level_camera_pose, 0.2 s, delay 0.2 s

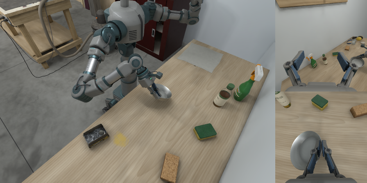R 113 615 476, 54 76 -35, -55 1 -83, 5. L 376 261 825, 27 7 -96, -94 24 -25, 96. Base. Camera 1632, 1 77 63, 100 -1 0
R528654369554576465445501417005 L594565456527507404406524475096 B500500500

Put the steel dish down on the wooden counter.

R548665382573565481453527416000
